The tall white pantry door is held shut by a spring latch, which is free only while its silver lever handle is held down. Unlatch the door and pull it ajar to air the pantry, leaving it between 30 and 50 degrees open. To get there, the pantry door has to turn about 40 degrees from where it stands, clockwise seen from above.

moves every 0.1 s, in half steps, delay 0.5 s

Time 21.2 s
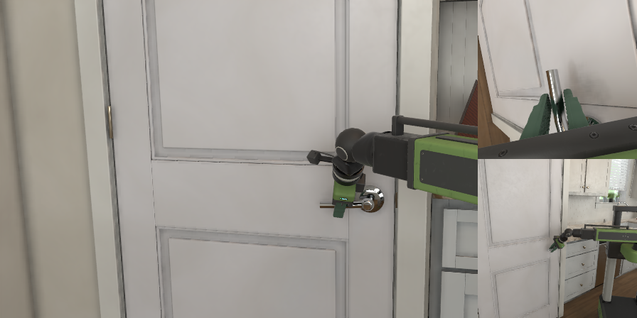C512 R556612623500573568519433572018e569563556

R501508499494496492500
R503514497491494483500
R507526495483492474500
R510530495478490468500
R512534492470486467500
R517536491466486469500
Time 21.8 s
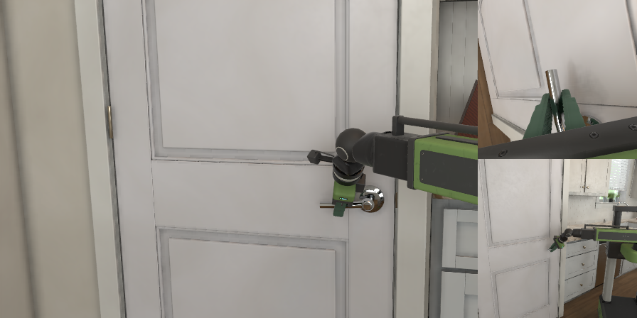C512 R557612623500573568520433572017e570563556

R519538488461484472500
R524538486459484476500
R524534486462486482500
R519528485468488490500
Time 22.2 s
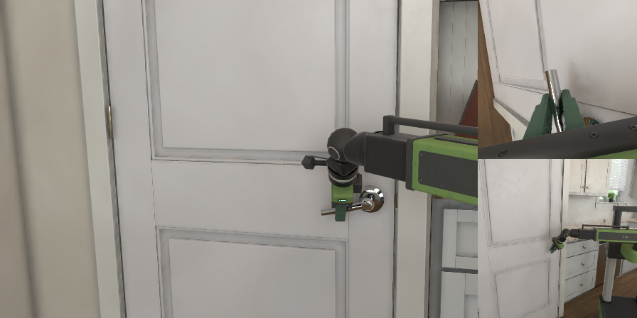C512 R557615623507578563512437577017e566563560

R509518476479494494500
R497510462486498498500
R484506441493504499500
R469504419494508500500
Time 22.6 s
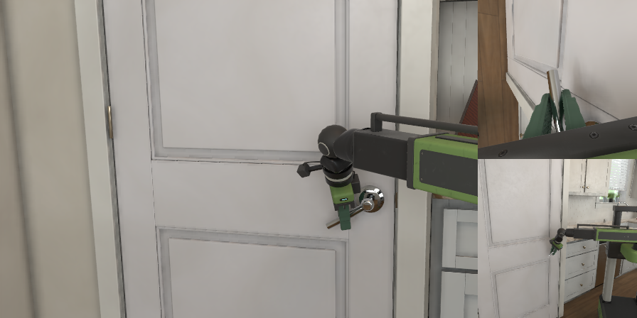C512 R561622621518588545497455589018e562563568

R458504401494514500500
R450504389494516500500
R443504382494518500500
R436504378494518500500
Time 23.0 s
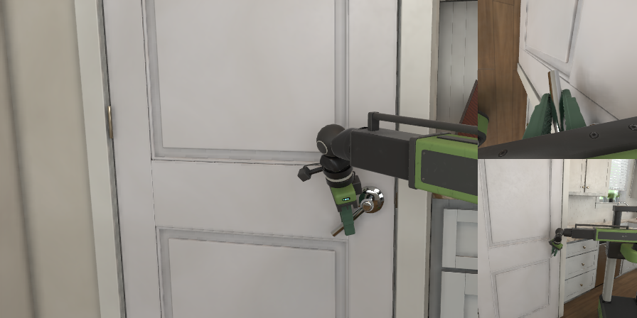C512 R562624618520591537494464593018e561563573

R432504380494518500500
R427504381496520502500
R422504384496520502500
R419504387496520502500
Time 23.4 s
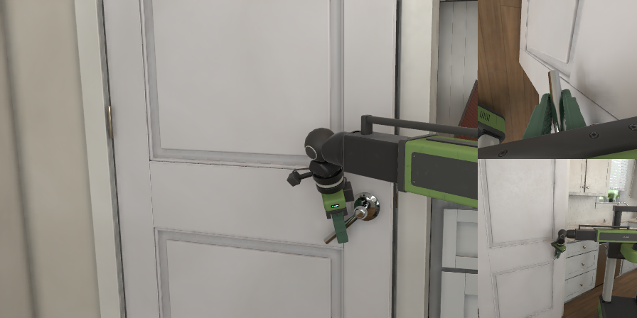C512 R555624603523591535503464593019e555563561

R414502390497520500500
R408500396501520501500
R403494405510522501500
R398488413517522499500
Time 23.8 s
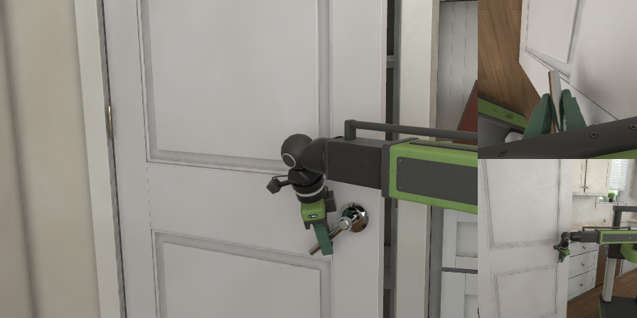C512 R543624584527591532515464592019e544563547

R398482425524524500500
R400478432528524502500
R403474440531526504500
R406474446533526506500
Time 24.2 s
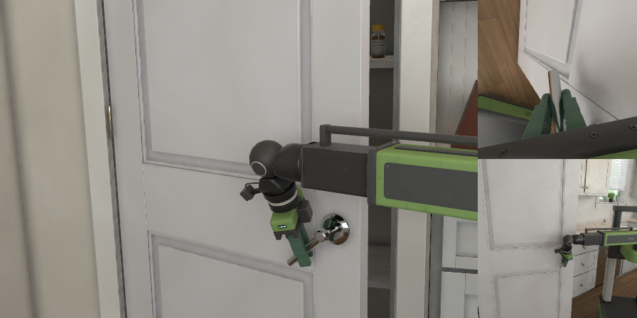C512 R529624567531590530528462588019e529563534

R406474446533524509500
R406474446532524510500
R407480447526522510500
R415484451520518508500
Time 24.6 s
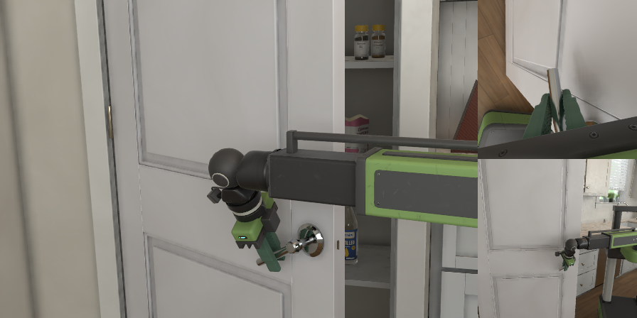C512 R512620556535585539540449576019e513563519

R429492459512514505500
R445494468506508503500
R467498480
R485500489500498500500
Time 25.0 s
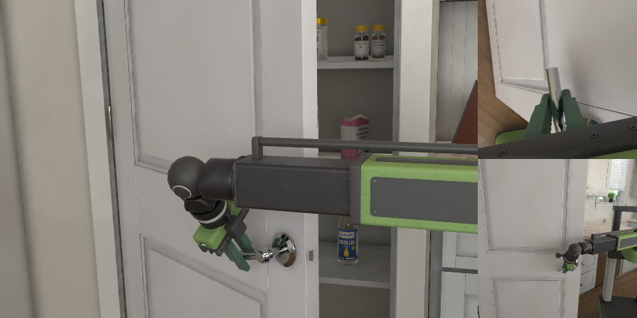C512 R497615548538578550553437557018e497563506

hold
hold
hold
R500502497
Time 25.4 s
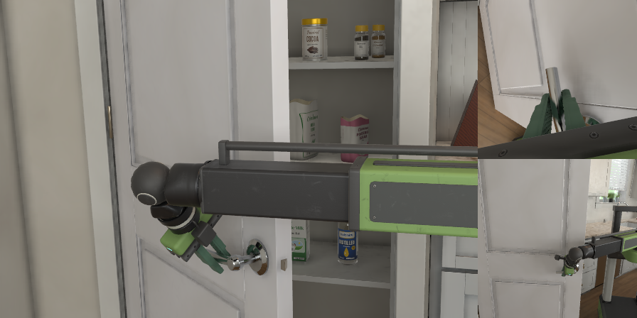C512 R486614541541575552561435546018e483563499

R500502497497496497528
hold
hold
hold
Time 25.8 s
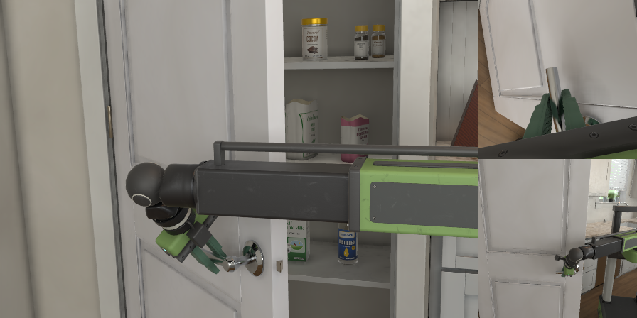C512 R484613541541575552561435545018e481563498

hold
hold
R497496500503500497500
R493486496508500494500
R480472489514500488500
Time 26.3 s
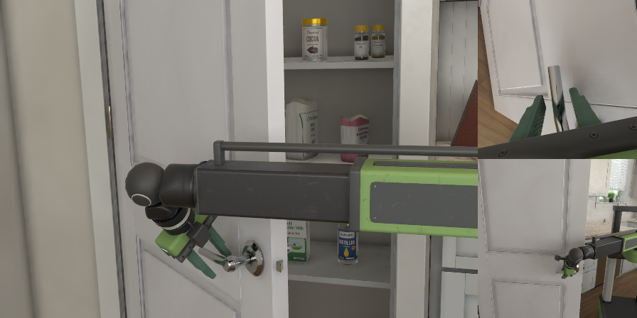C512 R484613540541575552560435546040e481563498

R464460480519500485500
R444460467521500486530
R423470453
R410488444507500495540
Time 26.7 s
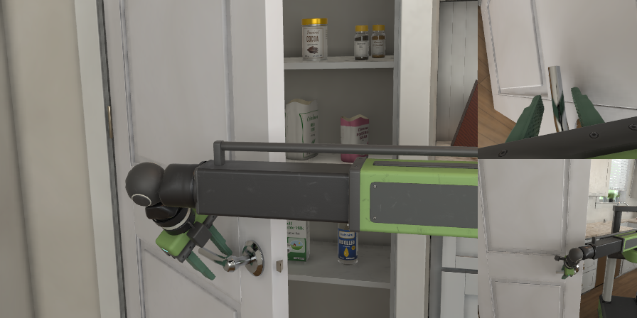C512 R484613540541575552560435547046e481563498

R400502437500500500540
R404510441496500504532
R420514451496502507500
R445512465
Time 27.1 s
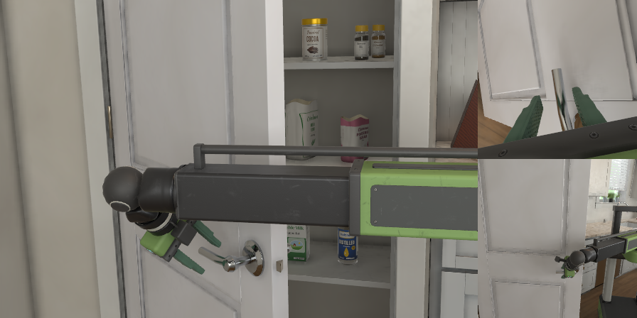C512 R478607537546566559555426540056e473563492

R469508480
R487504491499500501500
hold
hold
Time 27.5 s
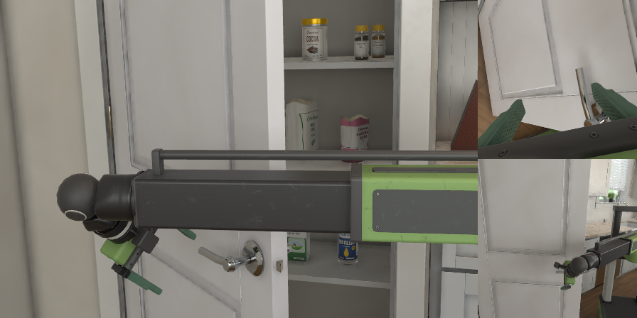C512 R462607527546566559555426539110e458563484

hold
hold
hold
hold
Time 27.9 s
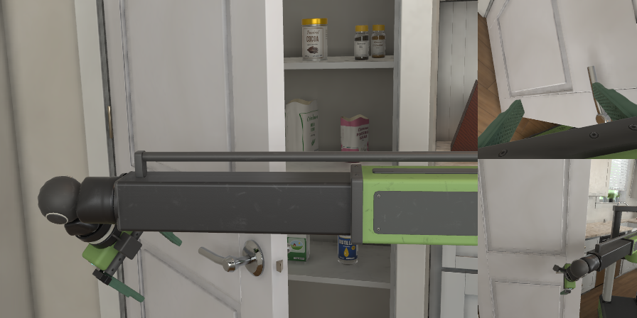C512 R457608524545568558557428540110e452563480

hold
hold
hold
hold
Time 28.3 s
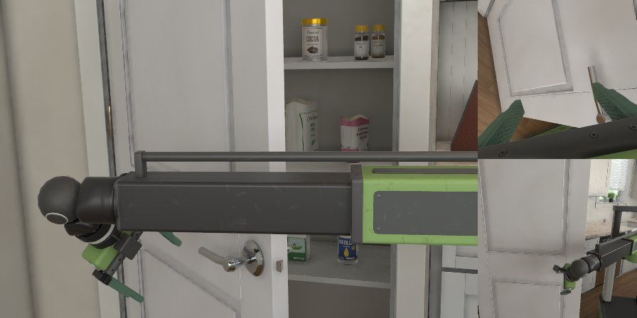C512 R457608524545568558557428540110e452563480

hold
hold
hold
hold
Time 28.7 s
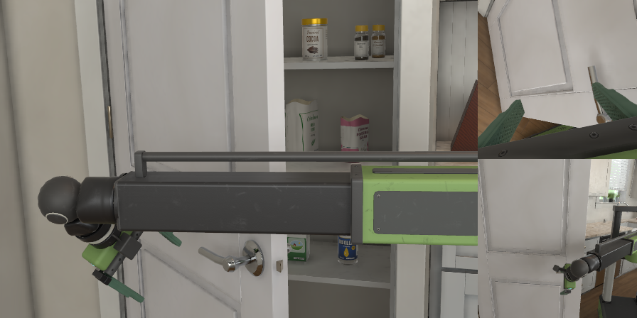C512 R457608524545568558557428540110e452563480

done
